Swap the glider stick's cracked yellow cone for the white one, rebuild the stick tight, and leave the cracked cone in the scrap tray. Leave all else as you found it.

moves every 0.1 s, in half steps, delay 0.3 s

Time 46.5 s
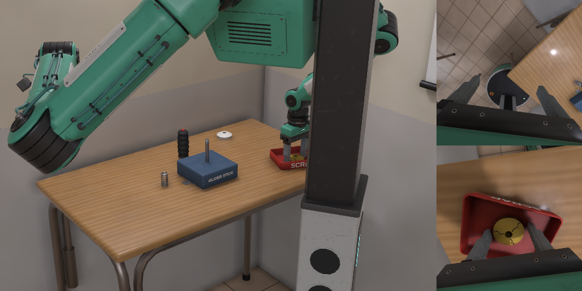C524 R565721702500600500426500433070e609601653 L412652569500600499530501595110e429606478

R478456518500496500500
R458478536500496500500
R437492553501496502500
R427498563500496500500
R422498566500496500500
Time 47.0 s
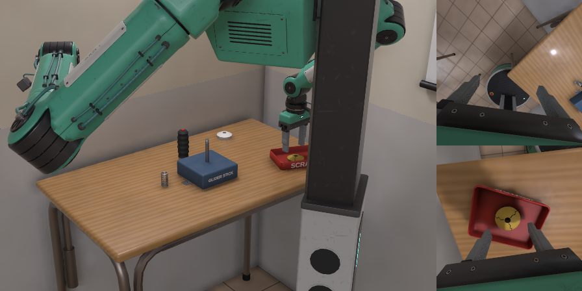C524 R560711706500600500428501431070e611596658 L412652569500600499530501595110e429606478

R420498567500496500500
R420498567
R422498566502496499500
R422496568
R421496568501496502500
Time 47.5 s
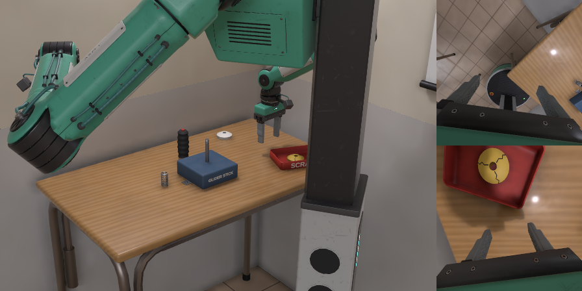C524 R539711725500600500430500429070e594603671 L412652569500600499530501595110e429606478

R420498567501496502500
R421498568500496500500
R425496564
R435496557502498499500
R453500540503498501500
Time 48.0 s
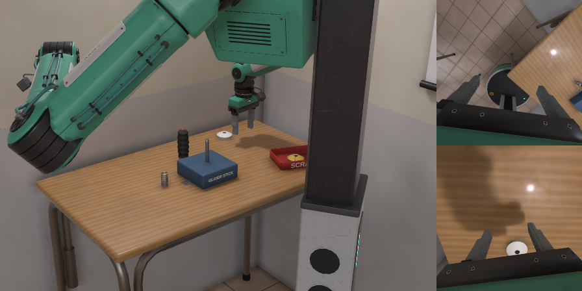C524 R520712741500600500433500426070e575608680 L412652569500600499530501595110e429606478

R473504521
R489502508
hold
hold
R501498497
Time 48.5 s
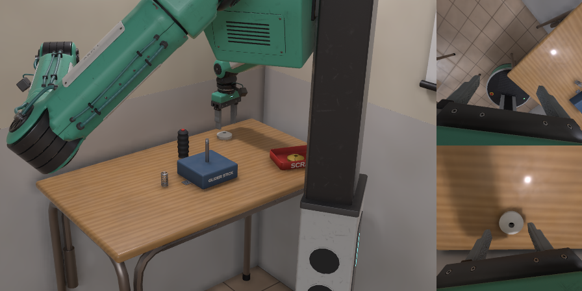C524 R506713753500600500434500425070e553610687 L412652569500600499530501595110e429606478

hold
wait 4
R500508496500500500508
R499522494
R498536492
R499540494
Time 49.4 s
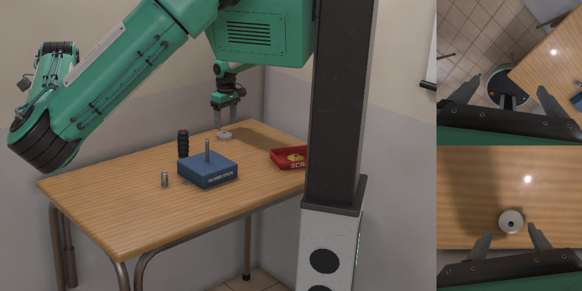C524 R506713753500600500434500425070e552610687 L412652569500600499530501595110e429606478

R500530496
R501516497
hold
hold
hold
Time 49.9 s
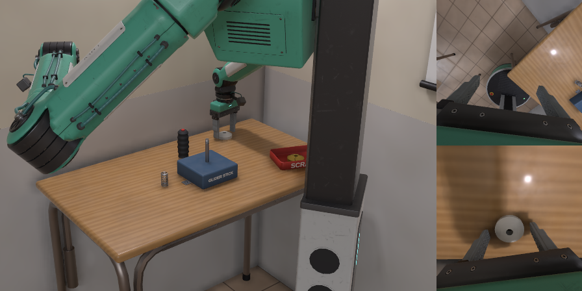C524 R506722752500600500434500425078e542612686 L412652569500600499530501595110e429606478

hold
hold
hold
R502496499
hold
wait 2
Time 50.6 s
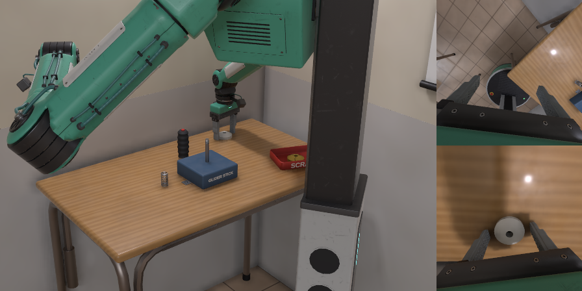C524 R506723752500600500434500425078e541613685 L412652569500600499530501595110e429606478

R501496497500500500473
hold
hold
hold
R501490493500496500500
R499480485500490500500
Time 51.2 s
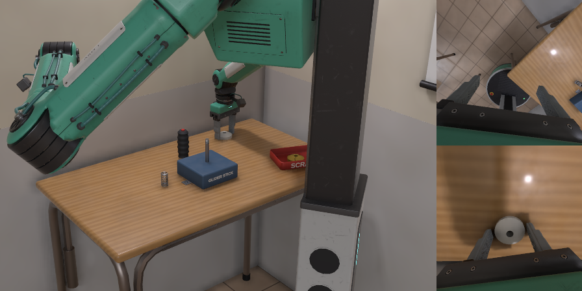C524 R506723752500600500434500425053e541612686 L412652569500600499530501595110e429606478

R495466464500482500500
R491456435500474500500
R487450410500468500500
R486448399500468500500
R483448394498466501500
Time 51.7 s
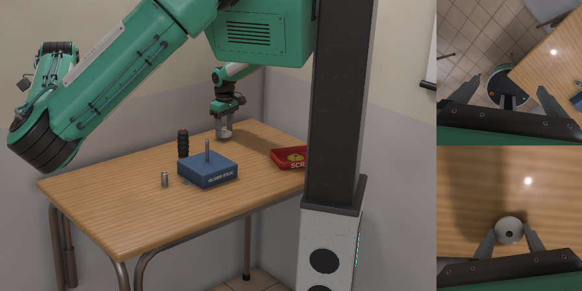C524 R505718747501600500441501419054e555612684 L412652569500600499530501595110e429606478

R484448396498466501500
R484448396498466501500
R483450398500468500500
R482448397500468500500
R482446397500468500500
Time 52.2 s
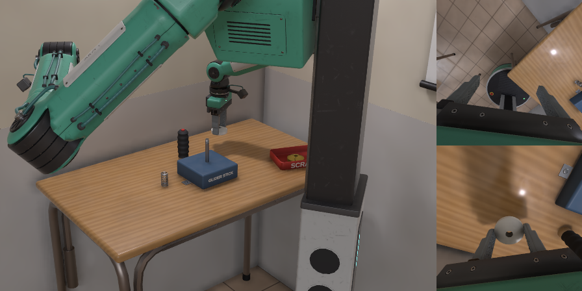C524 R500706724500600501466501406054e572609682 L412652569500600499530501595110e429606478

R486450399497468499500
R485456402497468499500e509496500
R486468404500470500500
R483480407500476500500
R485492420500482500500
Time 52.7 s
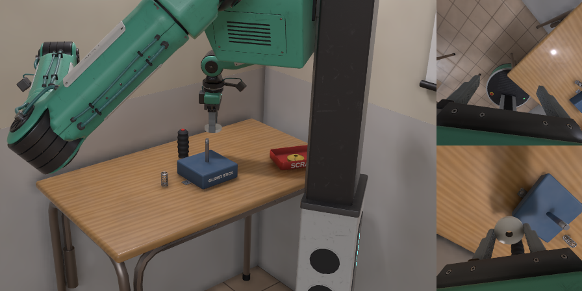C524 R495691695500600501498501400054e581603682 L412652569500600499530501595110e429606478

R491500444
R497504468498496501500
R500502487
hold
hold
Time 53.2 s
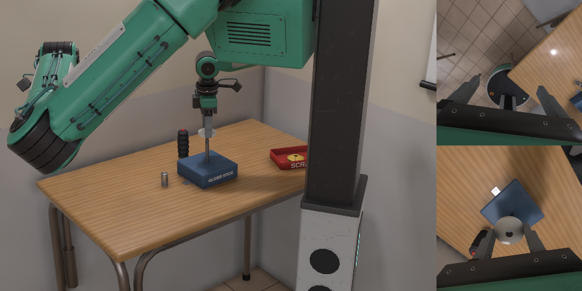C524 R491688675500600501515501401054e580607679 L412652569500600499530501595110e429606478

hold
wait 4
R504502498
R505506497
R504514498
R502520499
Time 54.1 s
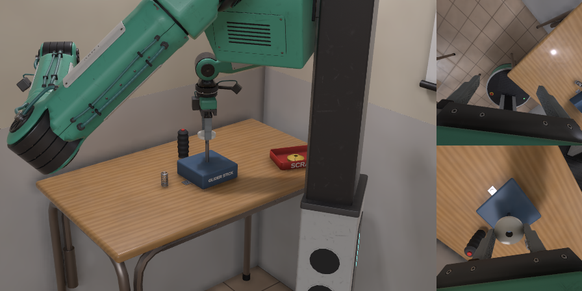C524 R491688675500600500515500401054e580607679 L412652569500600499530501595110e429606478

R501522497
R501522497
R501516497
R502508499
R502502499
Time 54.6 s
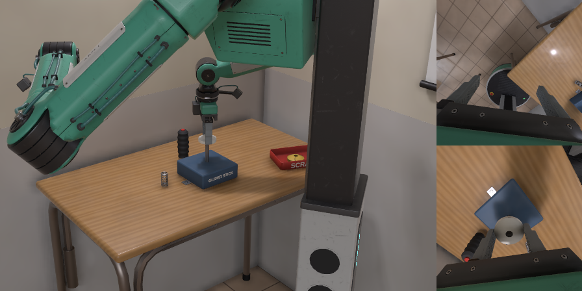C524 R492694674500600500515500401054e579609677 L412652569500600499530501595110e429606478

hold
hold
R501508497
R501522497
R501538497
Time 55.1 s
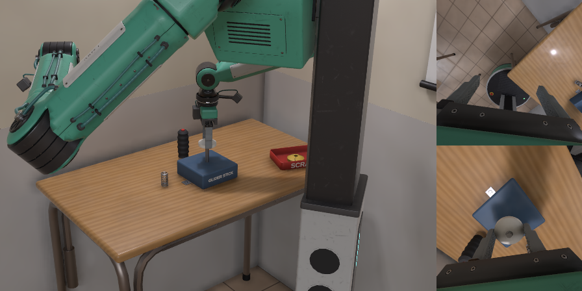C524 R492696675500600500515500401054e579609677 L412652569500600499530501595110e429606478

R502548499
R502546499
R499536498
R499526498
R502516499
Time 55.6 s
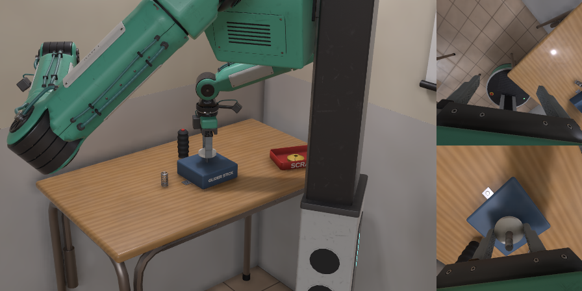C524 R492706675500600500515500401054e577613674 L412652569500600499530501595110e429606478

hold
hold
hold
R501502497500500500518
hold
hold
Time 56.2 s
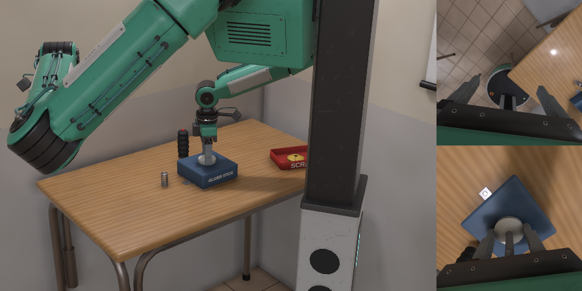C524 R491710675500600500515500401054e575615672 L412652569500600499530501595110e429606478

hold
R502488499500494500500
R504474498502482499500
R504450498503472501500
R502420499500468500500
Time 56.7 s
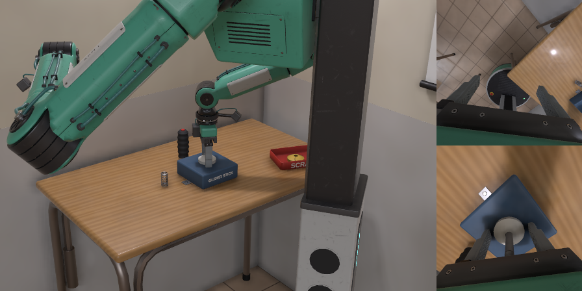C524 R491710674500600500516500401072e575614673 L412652569500600499530501595110e429606478

R501406497500468500500e511452546
R497412495500470500500
R484436486500470500500
R460466476500470500500
R438492463500470500500
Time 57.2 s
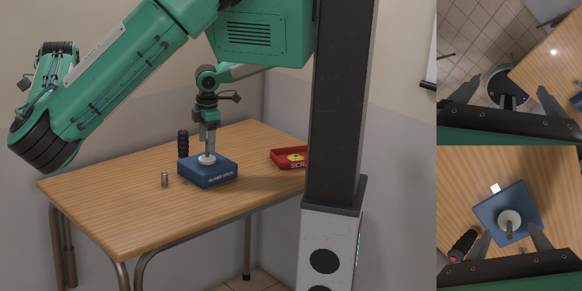C524 R491693674500600501541501409072e578603683 L412652569500600499530501595110e429606478

R422508455499468498500
R420526454500468500500
R429552458500470500500
R437570461500470500500
R439574464501470502500
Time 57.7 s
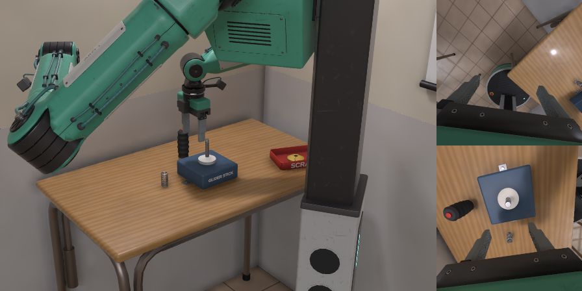C524 R479688668500600500563500422072e567608684 L412652569500600499530501595110e429606478

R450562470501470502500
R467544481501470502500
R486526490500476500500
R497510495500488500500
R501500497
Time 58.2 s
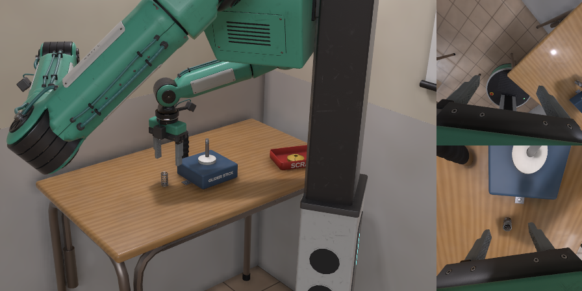C524 R461706657500600500584500445072e546620675 L412652569500600499530501595110e429606478

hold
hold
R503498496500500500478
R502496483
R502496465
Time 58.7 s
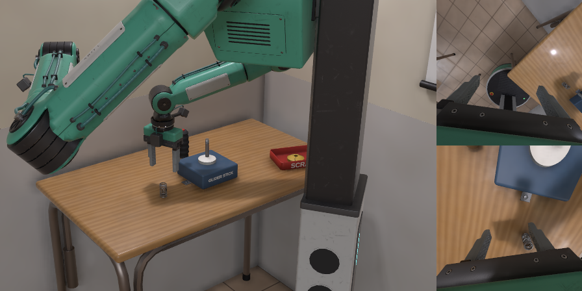C524 R459708657500600500588500453072e544621675 L412652569500600499530501595110e429606478

R503494442
R506496425
R505512436
R502532461
R502548483
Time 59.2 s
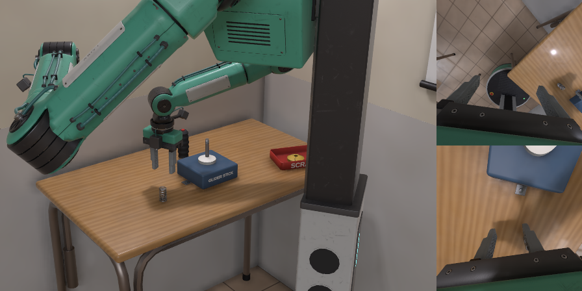C524 R460708648500600500588500453050e544623671 L412652569500600499530501595110e429606478

R500550496
R500538500
R500520500
R503508501
hold
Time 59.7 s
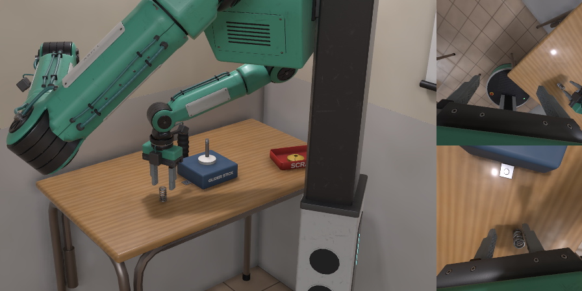C524 R460718641500600500588500453050e542627665 L412652569500600499530501595110e429606478

hold
hold
R502484499
R501468497
R501450497
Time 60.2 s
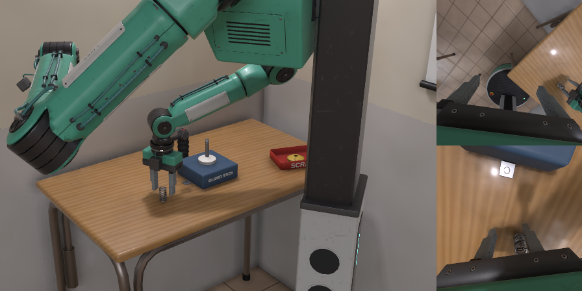C524 R460720641500600500588500453050e542627665 L412652569500600499530501595110e429606478

R503440492e513494511
R503452476
R504478460
R505512461500500500500
R503538476
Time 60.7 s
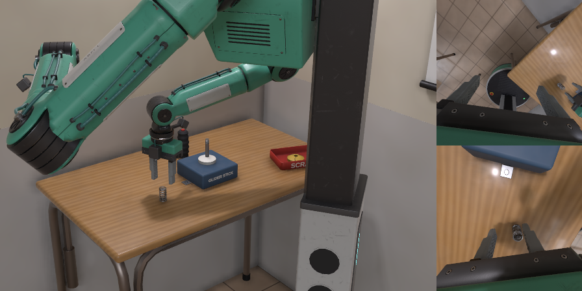C524 R460709640500600500588500453050e544626668 L412653569500600499530501595110e429606478

R502548490
R501546497
R502534499
R502520499
hold
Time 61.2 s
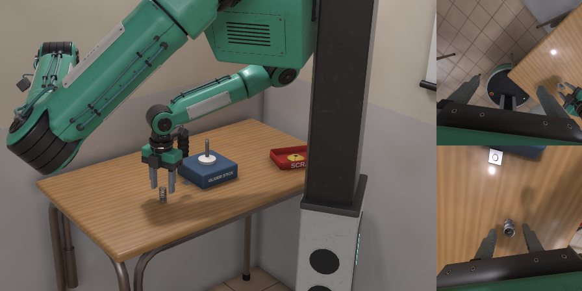C524 R460717633500600500588500453050e542629662 L412652569500600499530501595110e429606478

hold
hold
R502500499500500500468
hold
hold
hold
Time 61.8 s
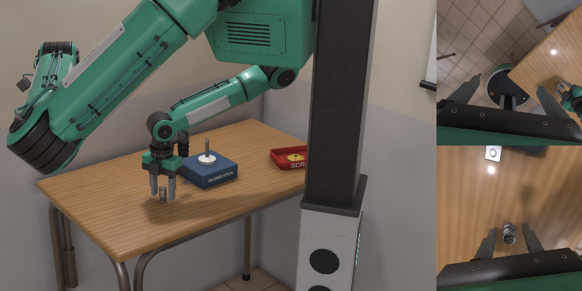C524 R461720633500600500588500453050e542629661 L412652569500600499530501595110e429606478

hold
hold
R503490501500492500500
R505476504500480500500
R513458516500470500500
R527438535500466500500
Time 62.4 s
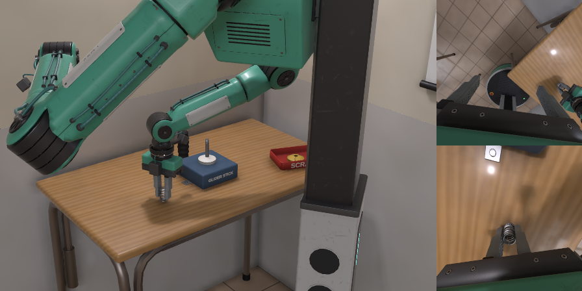C524 R461720633500600500588500453021e542629662 L412652569500600499530501595110e429606478

R541428553500466500500
R552430565500466500500
R559434573500466500500
R559438575500466500500
R558440576500466500500
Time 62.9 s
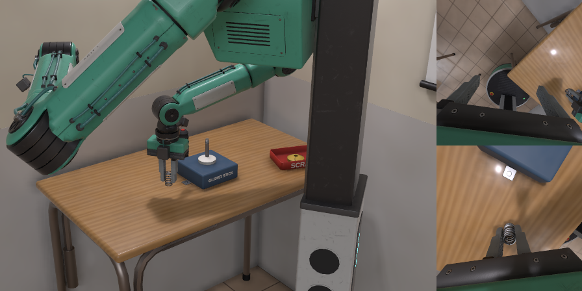C524 R467706642500600500598501480021e549618678 L412652569500600499530501595110e429606478

R558440576499466498500
R558444576499466498500
R555456571500468500500
R547474559500468500500
R533492541500466500500
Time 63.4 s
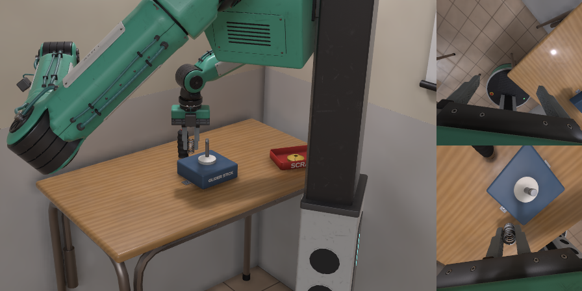C524 R482690663500600500599500512021e561593699 L412652569500600499530501595110e429606478

R520502521500474500500
R508502507500488500500
hold
hold
hold
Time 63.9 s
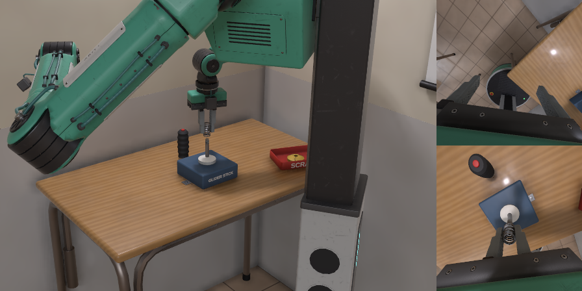C524 R491686675500600499593501538021e564580705 L412652569500600499530501595110e429606478

R501502497
R501508497
R501514497
R501520497
R501522497
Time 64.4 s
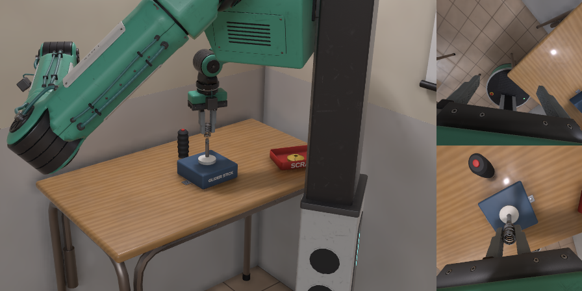C524 R491687675500600499593501538021e564581705 L412652569500600499530501595110e429606478

R501520497
R502514499
R501508497
hold
hold
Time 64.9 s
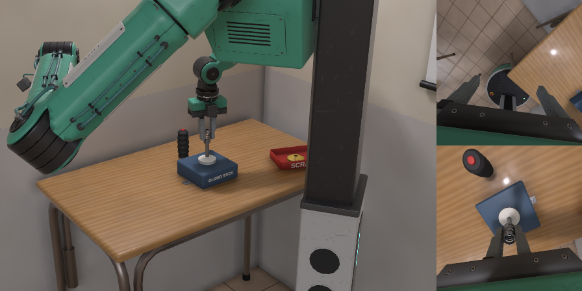C524 R491692675500600499593501538021e563585703 L412652569500600499530501595110e429606478

hold
R502512499e502516490
R502526499
R501536497
R499538498
R501530497
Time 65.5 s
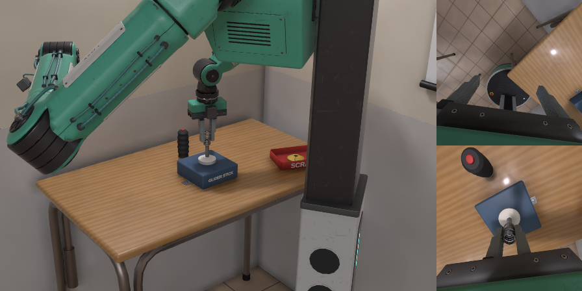C524 R491695675500600499593500538021e564588701 L412652569500600499530501595110e429606478

R503520496
hold
hold
hold
R501498497500500500540
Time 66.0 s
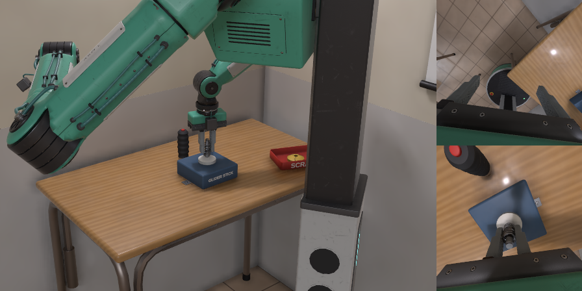C524 R491703675500600499593500538021e563593699 L412652569500600499530501595110e429606478

R501498497500500500540
R501498497500500500539
R502498499
hold
hold
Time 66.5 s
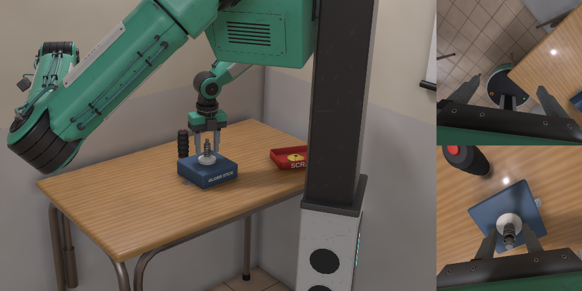C524 R491703675500600499593501538062e563593699 L412652569500600499530501595110e429606478

R501490497
R501476497
R501450497
R502424499
R493420508
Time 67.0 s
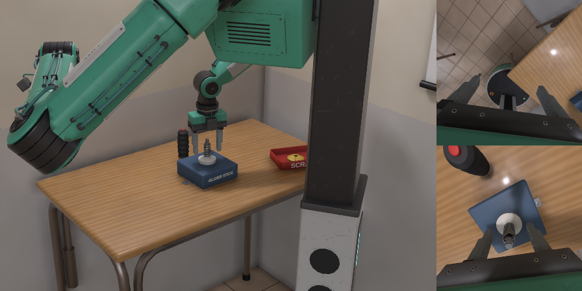C524 R491701675500600499593501538066e563591700 L412652569500600499530501595110e429606478

R479436525
R463468546
R445496567
R436512576
R433516580
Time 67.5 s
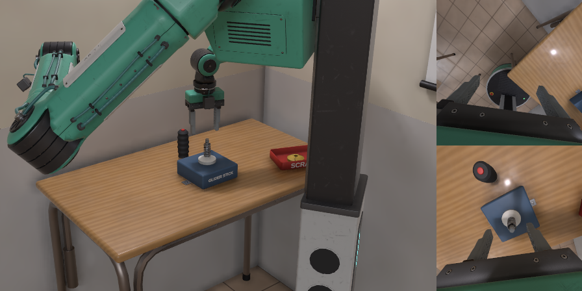C524 R487685680500600500593501538066e562581705 L412652569500600499530501595110e429606478

R447516566
R464514544
R482510521
hold
R502498499
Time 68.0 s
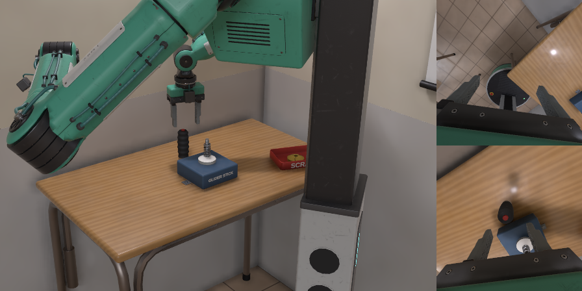C524 R472690699500600499593500538066e553588704 L412652569500600499530501595110e429606478

hold
hold
R501510497
R501526497
R499542498
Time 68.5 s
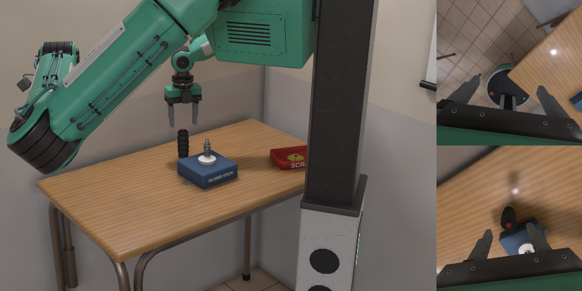C524 R471690700500600499593500538066e552589704 L412652569500600499530501595110e429606478

R500552500
R502554499
R502546499
R502530499
R501516497
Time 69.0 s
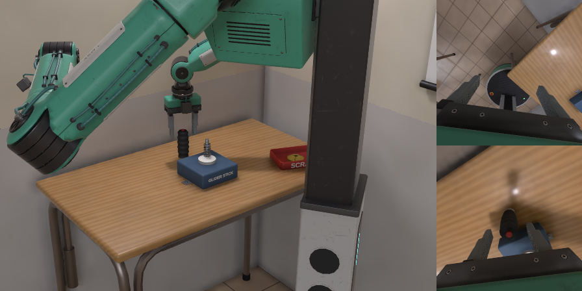C524 R471701700500600499593500538066e550594701 L412652569500600499530501595110e429606478

hold
R501500497
hold
hold
R501498497500500500460
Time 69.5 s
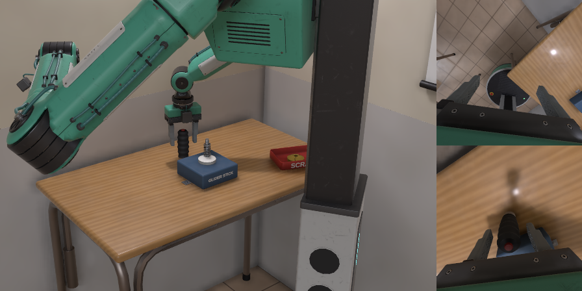C524 R471707700500600499593500538066e548599698 L412652569500600499530501595110e429606478

R501498497500500500460
R502498499500500500460
R502496499501500502463
hold
hold
R501488497
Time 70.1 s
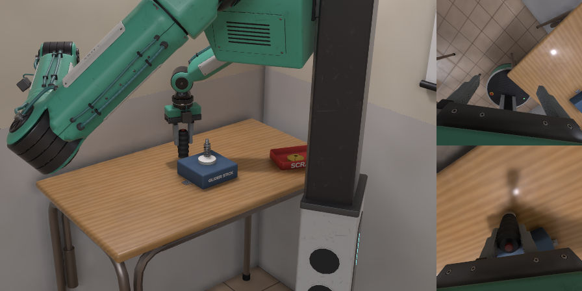C524 R471707700499600499593501538036e548599698 L412652569500600499530501595110e429606478

R501474497
R507450492
R516422483
R526406468
R539406453499500498500
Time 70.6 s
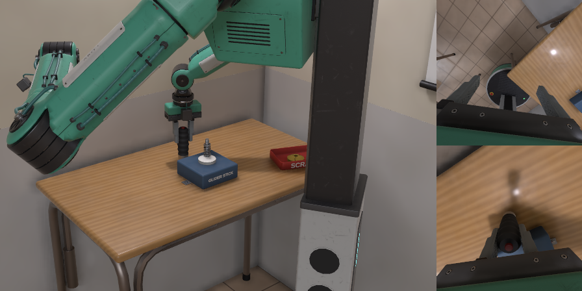C524 R471704700499600500593501538036e549597699 L412652569500600499530501595110e429606478

R546410442
R550410436
R551426433
R554452431
R549478438
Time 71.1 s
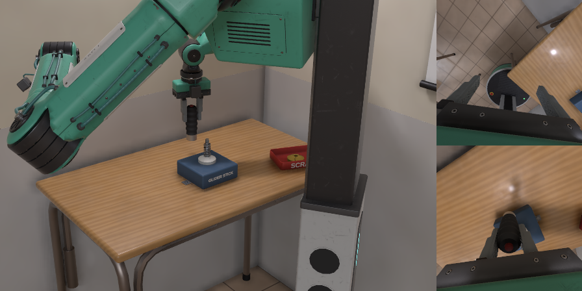C524 R481678688499600500593501538036e560577708 L412652569500600499530501595110e429606478

R534498457
R519506476
R510504488
hold
R501498497
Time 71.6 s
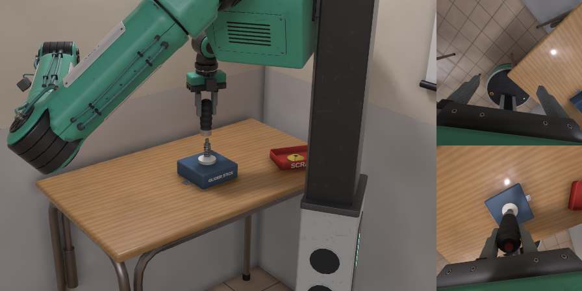C524 R491673675500600499593501538036e564571709 L412652569500600499530501595110e429606478

hold
R501500497
R501502497
R501506497
R501510497
R501510497
R501508497
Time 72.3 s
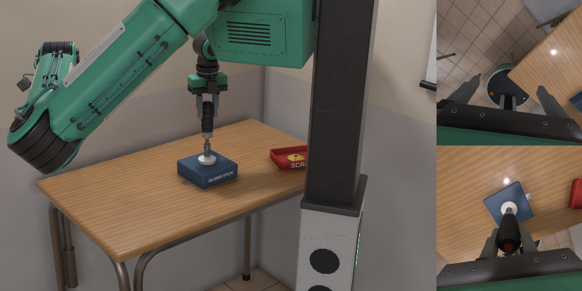C524 R491673674500600499593501538036e564572709 L412652569500600499530501595110e429606478

hold
hold
hold
R501506497
R501512497502506499500
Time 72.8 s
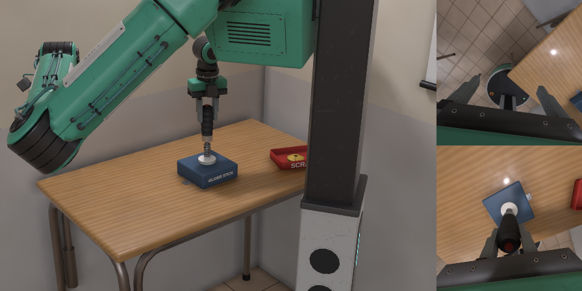C524 R491676674500600499593501538036e564574708 L412652569500600499530501595110e429606478

R501508497502534499500e508522489
R500502500501568502500
R500502500501594502500
R500502500500608500500
R500502500500614500500
